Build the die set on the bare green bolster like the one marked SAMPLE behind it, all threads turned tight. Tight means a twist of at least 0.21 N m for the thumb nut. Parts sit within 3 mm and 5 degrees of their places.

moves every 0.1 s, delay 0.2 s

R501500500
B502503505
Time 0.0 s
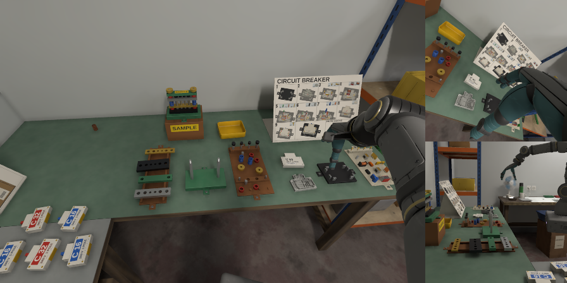C543 R578601343500600500523500597081t513490603i518589604m503590605e543552245

B508510518
R499500502 B516519535
B522527550
B526532561
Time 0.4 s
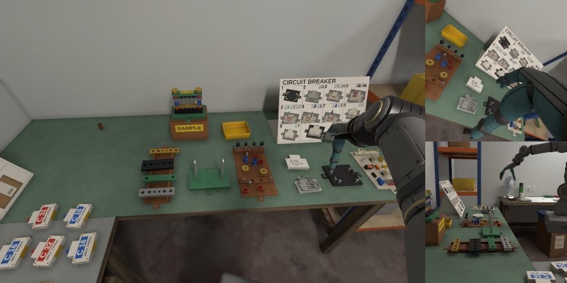C543 R573599343500600500522500598081t513490603i518589604m503590605e540550244

B528535565
B527534563
B523530555
B518523543
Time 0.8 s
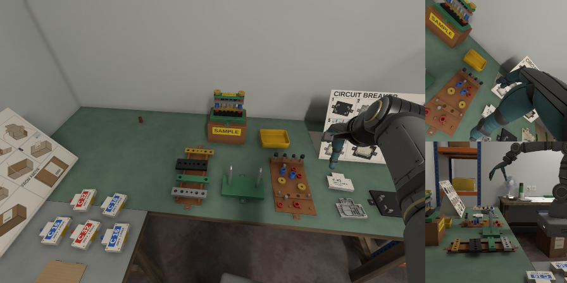C543 R573597347500600500521500598081t513490603i518589604m503590605e542548246

B512514527
hold
hold
hold
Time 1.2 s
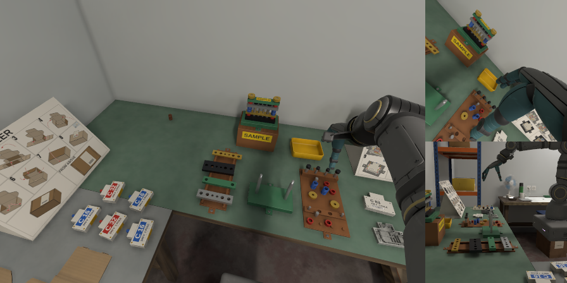C545 R577599343500600500521500598081t513490603i518589604m503590605e544550244

hold
hold
hold
R495497504t500501500i500499500m500499500
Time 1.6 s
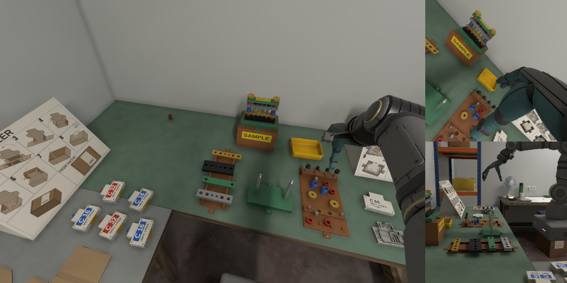C545 R577599343500600500522500598081t513490603i518589604m503590605e544550244

R487496509t500506501i500494501m500493500
R472498518t500511501i500493501m500488500
R460503525500499500500t500508501i500493501
R450509531t500506500i500495500m500495500
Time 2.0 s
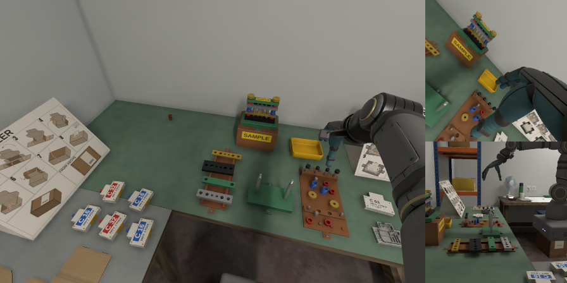C545 R574598344500600500522500598080t513493604i518585605m503586605e544550245

R446512533t500503500i500498500
R443515535t500514501i500491501m500496500
R443517535500499501500t500502500i500499500m500499500
R443519535t500498500
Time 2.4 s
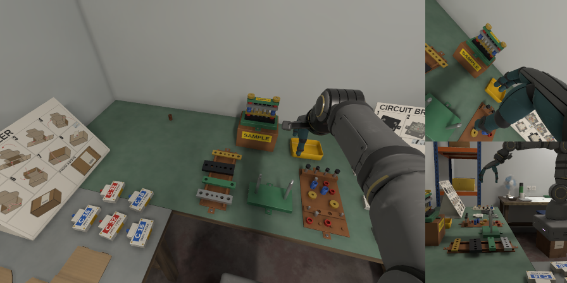C545 R557601354501600500521500598065t513501605i518579605m503578605e545550249

R444520534
R444521534501499500500m500501500
R444522534
R444523534
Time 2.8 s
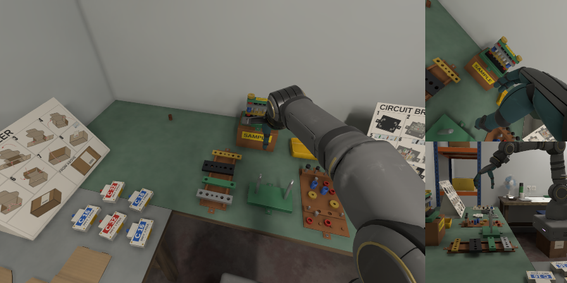C545 R538607365500600499520501598063t513502605i518578606m503577605e547551261

R446524533501499501500
R449525531
R454525528
R465522521
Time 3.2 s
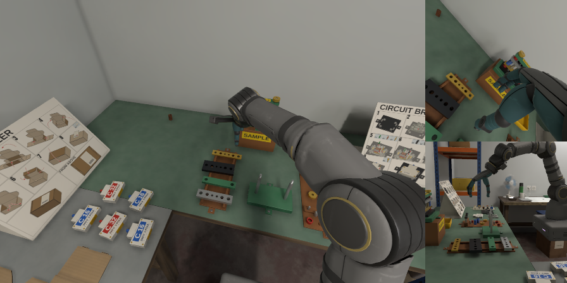C545 R518615377500600500519500598064t513501605i518578605m503577605e546556277

R477518514
R489511507
R496505503
hold
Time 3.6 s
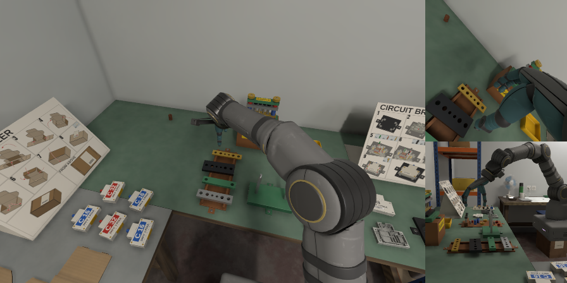C545 R507623383500600500519500598064t513501605i518578605m503577605e541563288

hold
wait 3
R502498500
hold
hold
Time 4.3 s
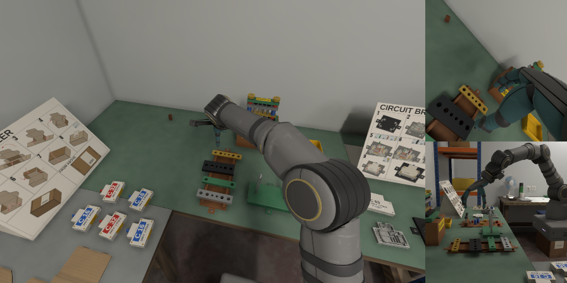C545 R506623384500600500519500598064t513501605i518578605m503577605e540564289

hold
R501500500
R501503500e501504501
R501510499e501510501
R501517499e501518500
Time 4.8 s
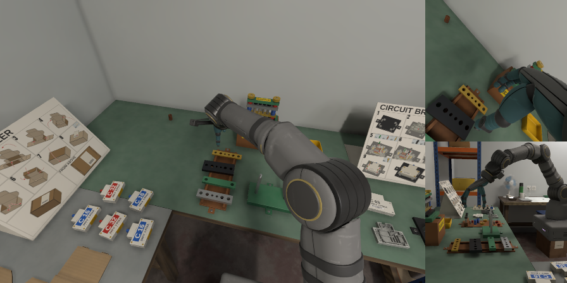C545 R506623384500600500519500598064t513501605i518578605m503577605e540564289

R502524500e500524500
R501530500e500527501
R501532500e499528501
R501531500e499528501
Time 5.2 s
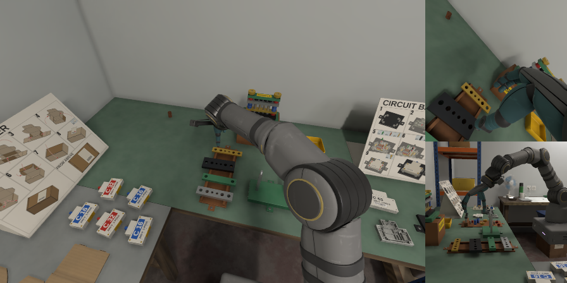C543 R506621384500600500520500598064t513501605i518578605m503577605e540560289

R501528500e500528500
R501528500e500528501
R501526500e500527500
R501525500e500527500
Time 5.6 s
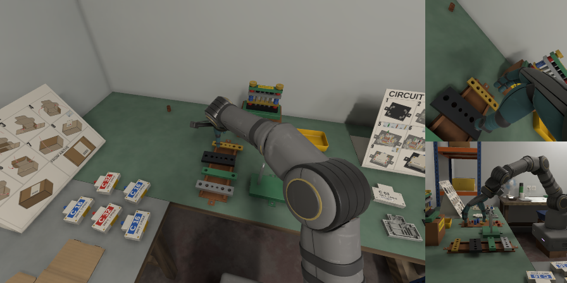C543 R508624389500600500520500598064t513501605i518578605m503577605e541562293

R501526500e500527500
R501526500e500527500
R501526500e500527500
R501524500e500527500
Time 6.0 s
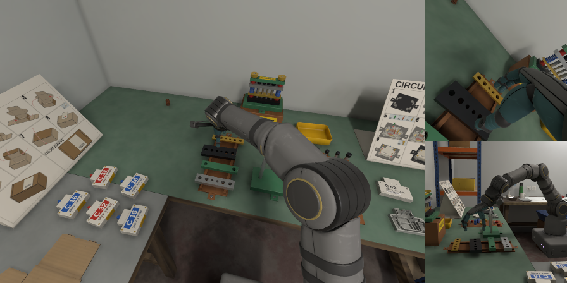C543 R506622386500600500521500598064t513501605i518578605m503577605e538560291

R501519500e500526499
R501512500e500518499
hold
hold
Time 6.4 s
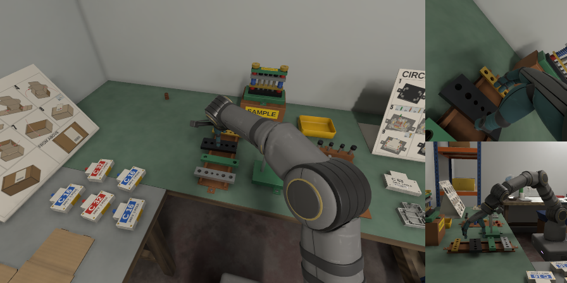C544 R507625385500600500519500598064t513501605i518578605m503577605e541564290

hold
R499509499499499500500
R498517499
R498522500
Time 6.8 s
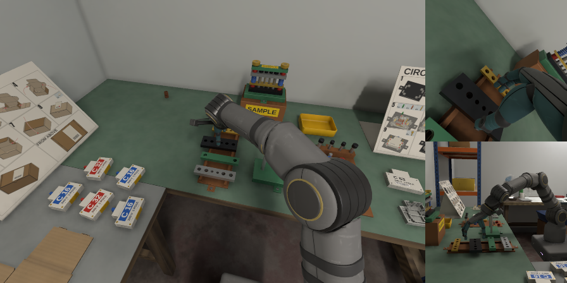C544 R506624385500600500519500598064t513501605i518578605m503577605e540564289

R499521500
R500515500
hold
hold
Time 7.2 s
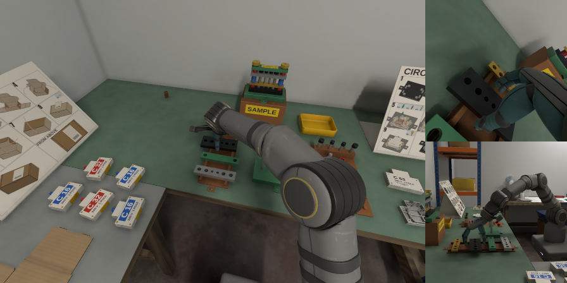C544 R506630385500600499519501598064t513501605i518578605m503577605e540565291

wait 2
Rt500503500i500496500m500495500
hold
Rt500503500i500496500m500495500
Rt500503500i500496500m500495500
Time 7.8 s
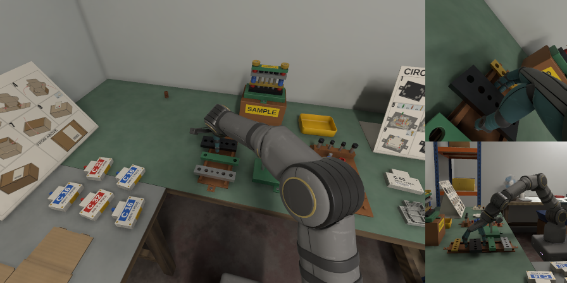C544 R506631385500600499519501598063t513502605i518577605m503577605e540565291

Rt500503500i500496500m500495500
Rt500503500i500496500m500495500
Rt500503500i500495500m500499500
Rt500503500i500495500
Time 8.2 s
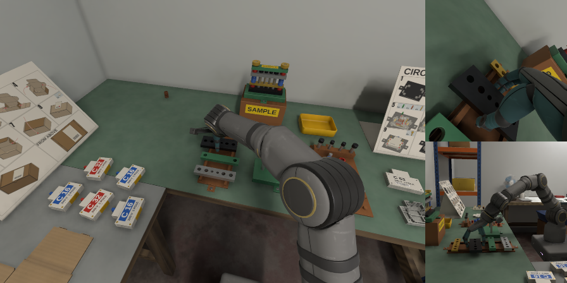C544 R506631385500600499519501598053t513506605i518571605m504570605e540565291

Rt500504500i500500499
Rt500505500i500497500m500497500
Rt501516499i500490499m500493499
Rt502526496i499482498m500489498
Rt502528494i499481497m500489497
Rt502529493i499480496m500488497
hold
Ri500480496
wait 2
R501491499
R503480498
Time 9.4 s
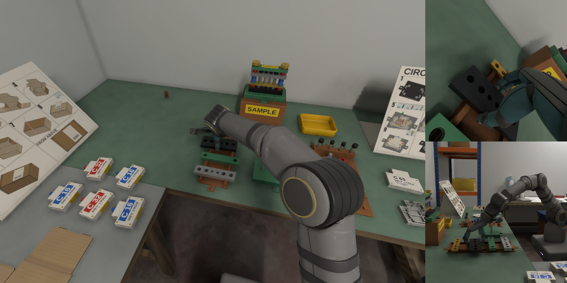C544 R505632384500600499518501598046t513509605i518568605m503568605e539566291

R509464494
R517451488
R528444481500501500500
R537446475
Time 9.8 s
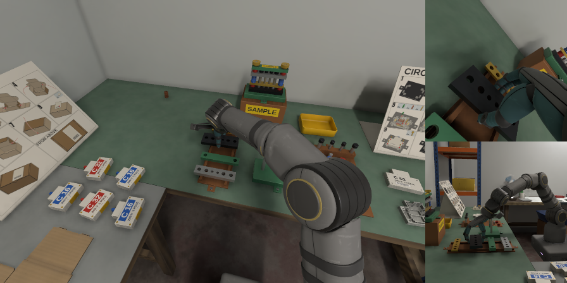C544 R507625383500600499518501598046t513509605i518568605m503568605e540564289

R544451470500501500500
R548457466500501500500
R552463464
R554469462500501499500
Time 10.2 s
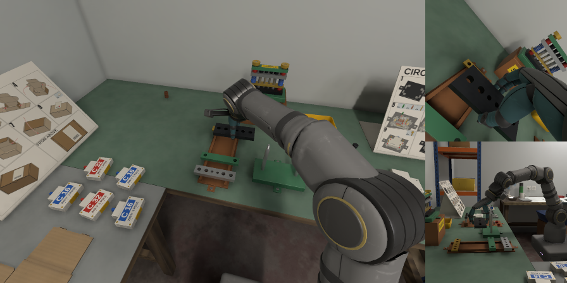C544 R519608375500600500519500598046t513509605i518568605m503568605e545557278

R556475462
R556480461499502500500
R553490464
R547499468
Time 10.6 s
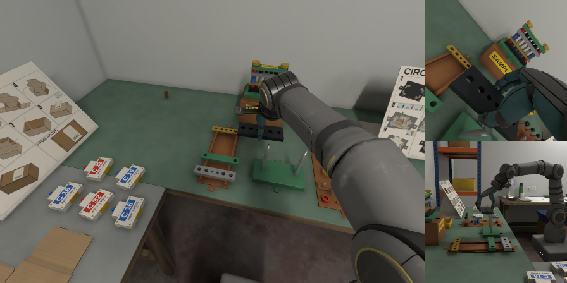C544 R538598363500600500521500598046t513509605i518568605m503568605e546550261

R534509477500501500500
R520513487
R509511495
R503505499
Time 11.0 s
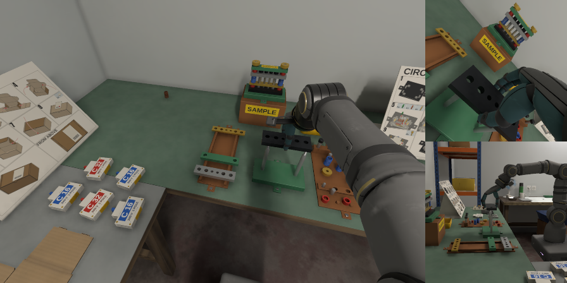C544 R553598353500600500522500598046t513509605i518568605m503568605e544549250

hold
hold
hold
hold
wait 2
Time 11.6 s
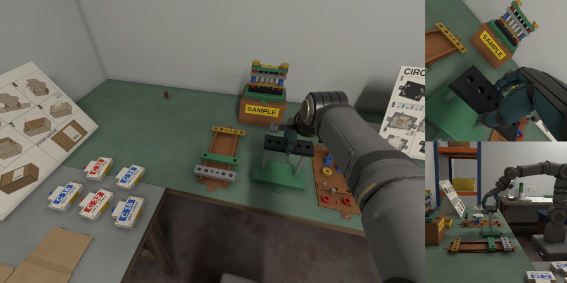C544 R554601352500600500522500597046t513509605i518568605m503568605e543549248

hold
R500504500
R501510500499500501500
R501516500
R501519500
R501523500t501529493
R500527500
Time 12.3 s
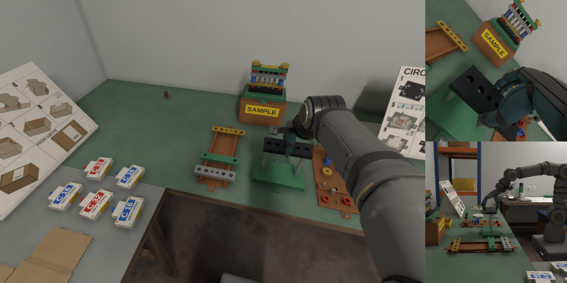C544 R554604352499600499522501597046t513509605i518568605m503568605e544549249

R500531500
R500533500
R500535500
R500535500
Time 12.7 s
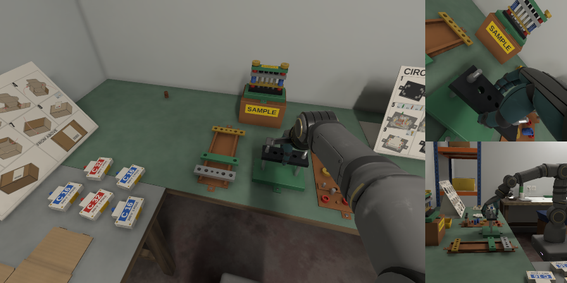C544 R554613352499600499522502597046t513509605i518568605m503568605e544549251

R500530500
R500524499
R500514499
hold
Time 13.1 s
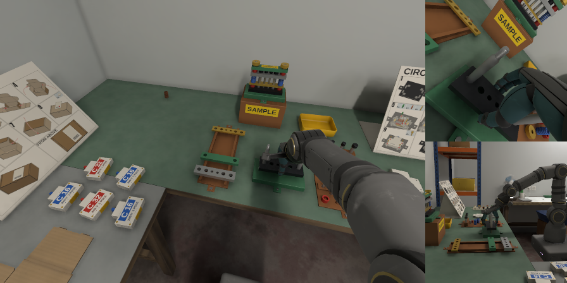C544 R554626353499600499522502597046t512509604i517568605m503568605e546550254

hold
hold
R501500500t501522497i500485498m501491499
Rt500508500i500495500m500497500
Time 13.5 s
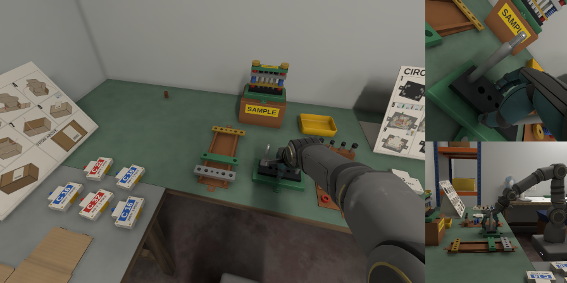C544 R554629352499600499522501597046t512509604i517568605m503568605e546550255

Rt500499500i500501500m500501500
R500500500500500500500t500499500i500501500m500502500
Rt500499500i500502500m500502500
R500499500t500498500i500502500m500503500
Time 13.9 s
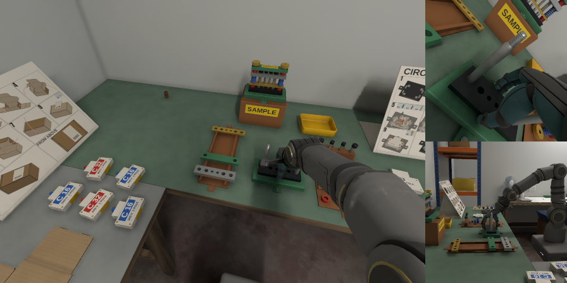C544 R554629353499600499522501597049t513507605i518569605m503569605e546550256

R501494500t500494499i500505500m500506500
R501487500t500494500i500508500m500510500
R501475500t500496500i500505500m500505500
R500464500
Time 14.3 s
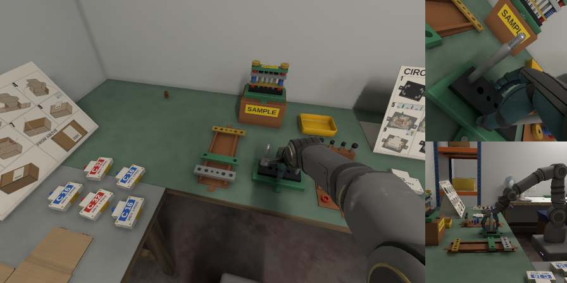C544 R554628352499600499522501597057t512504604i518573605m503573605e546550255

R500454500t500501500
R500449500
R501450500
R501455501
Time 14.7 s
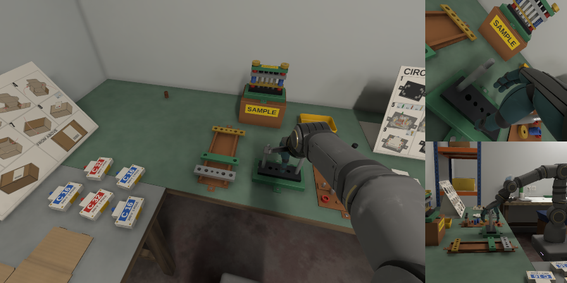C544 R554616352499600499522501597063t512501604i518577605m503577605e545549252

R501465500
R500476501
R500486500
hold
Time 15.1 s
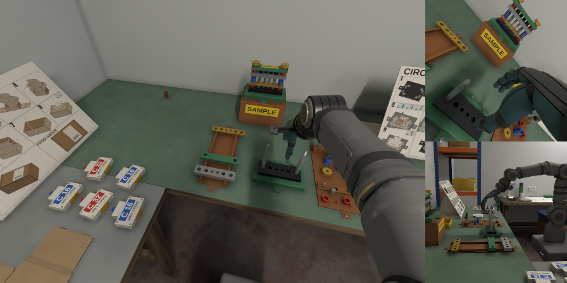C544 R554602352499600499522501597063t512502604i518577605m503577605e544549249

hold
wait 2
Ri500501500m500499500
Rt501497500i499504500m500488497
Rt500493500i497508500m501473486
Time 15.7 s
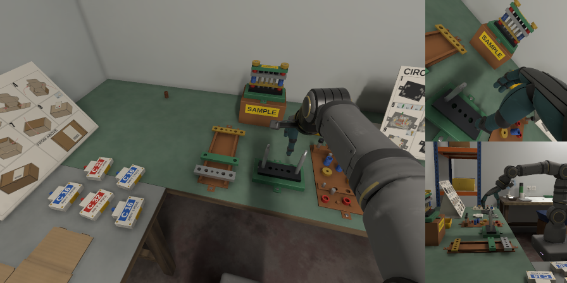C544 R554599352499600499522501597063t512502604i518577605m503577605e544549249

Rt501489499i496510498m502463468
Rt500490499i496508498m502472463
Rm501486475
hold
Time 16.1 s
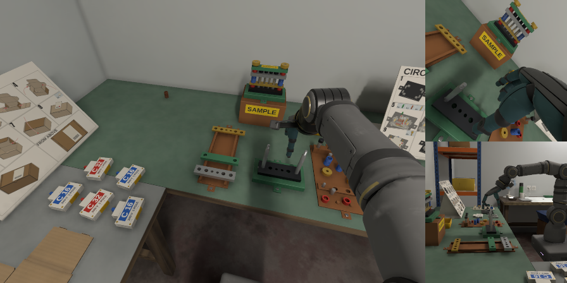C544 R554599352499600499522501597059t513493604i515585605m504544584e544549249

Rm500499495
Rm500500496
hold
hold
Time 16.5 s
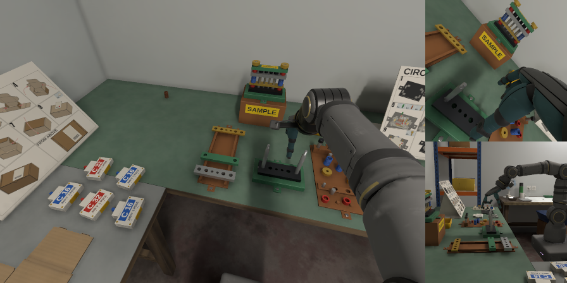C544 R554599352499600499522501597061t513489603i513589604m505537565e544549249

R506496499500499499500t500506501i500495501
R514493496500498498500t500510500i500488497
R529497491500496497500t500513495i500483490
R542505486499494495500t500514488i500486487
R550517482499493494500t500511487i500490490
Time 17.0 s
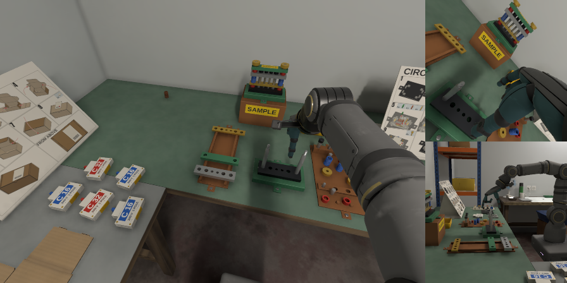C544 R555598352500600499521501598053t513494604i513583604m505537563e544549248

R554526481499492493500t500510491i501490496
R552536482499493493500t501510496i501490499
R547543484500493494500t501510499i501489500
R538549487500495495500t501511500i501495500
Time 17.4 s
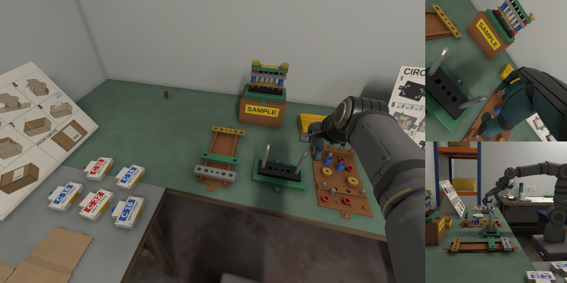C544 R571603347507600499514500599029t513510592i513566592m505537563e544549246

R528550490500496496500t500505500i500499500
R517542494t500500499i501496498m500500499
R509531497t499495499i500498499
R504518499t500501500i500498500
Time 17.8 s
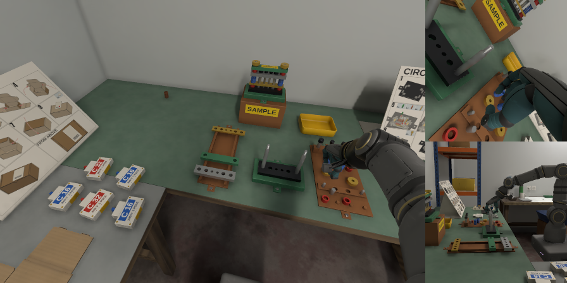C544 R585618342513599499507500600013t514521591i514557592m505537563e547549249

hold
R501502500t501504500
Rt500501499i500498499
Rt501507497i502492497m500500498
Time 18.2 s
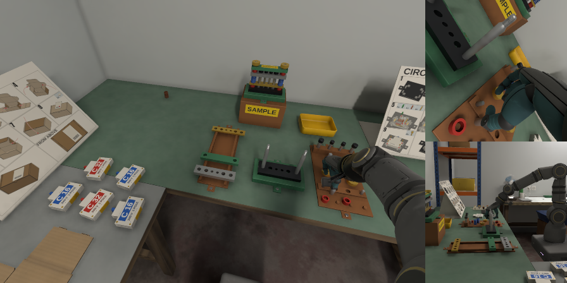C544 R587626341514599499506500600013t514520591i514556591m505537562e548549251

Rt500501500i500499500m500500501
R500504500t501504499i501496499m500500499
R500512500t500498501i499504501m500500502
R500519500i499503501m500500501
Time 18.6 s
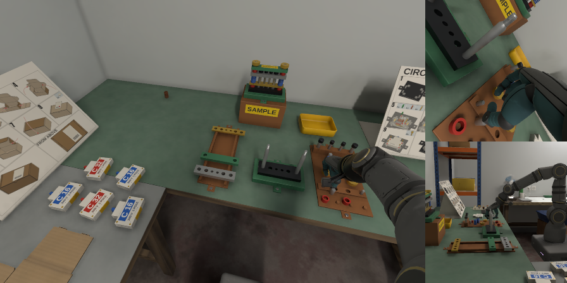C544 R587626341514599499506500600006t514525589i516551590m505537561e548549251

R501521500t500498501
R501518500
hold
hold
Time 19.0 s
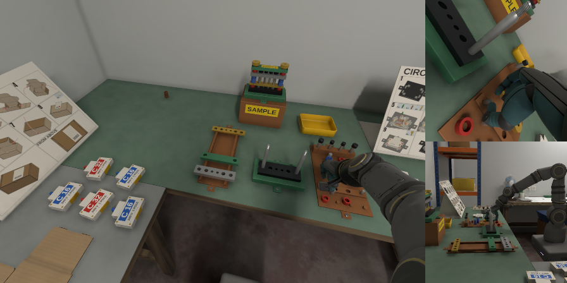C544 R587631341514599499506500600009t514524590i515554591m505537562e549550253

hold
hold
Rt500503500i500497500
Rt500505500i501495500
hold
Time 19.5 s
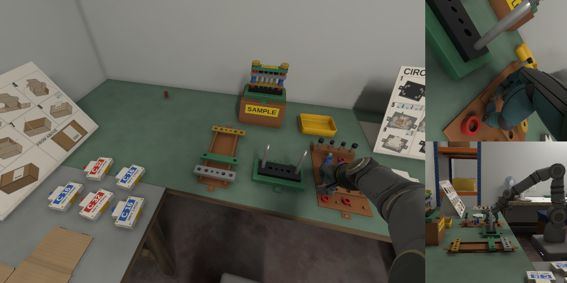C544 R587634341514599499506500600010t515524590i514555592m505537562e550550254

Ri501495500
Ri500495500
Rt500501500i500495500
Rt500502500i500495500
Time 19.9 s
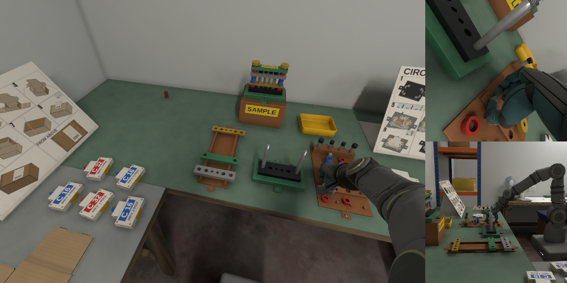C544 R587634341514599499506500600002t515528591i516549592m505537562e550550254

Rt500499500i500499500
Rt500501498i500498498m500500499
Rt500502498m500500497
Rt501504498i501497498
